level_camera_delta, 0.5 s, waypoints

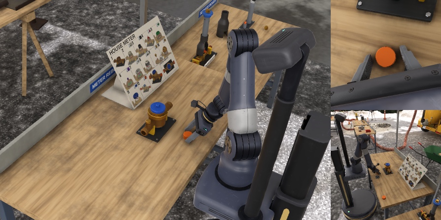R 177 1297 1384, -57 82 0, -1 -1 100, 60. Base. Camera 1314, 4 64 76, 100 -6 0

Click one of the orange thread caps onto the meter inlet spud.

R500499500500500500440 B500500500
